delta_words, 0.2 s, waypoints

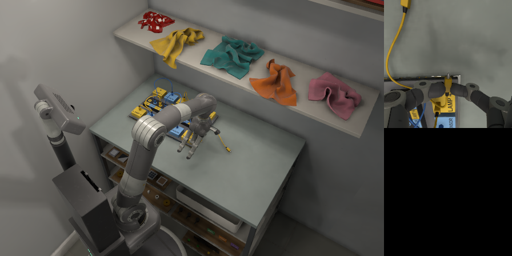R 41 1319 1108, -8 99 6, -61 0 -79, 6, tips 0 -16 157, 30 125 157, 0 13 160, -30 122 159. Base. Camera 1381, 0 74 67, 100 0 0

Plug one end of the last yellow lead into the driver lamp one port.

R left 17 down 11 away 9 tipaway 1 cw 1 tipleft 1 close 6t500513493i500502498m500478487r500505495 B500500500
